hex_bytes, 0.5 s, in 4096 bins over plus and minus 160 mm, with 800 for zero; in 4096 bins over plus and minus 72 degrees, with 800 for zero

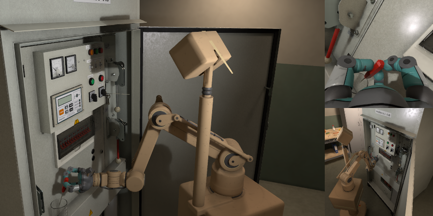R -407 723 1159, -93 -12 -34, -34 -9 94, 21, tips 0 -22 107, 18 10 107, -17 10 107. Camera 920, 1 31 95, 100 -3 0

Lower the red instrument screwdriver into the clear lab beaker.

52A87C87180272283EF4E800800800800800800800800800
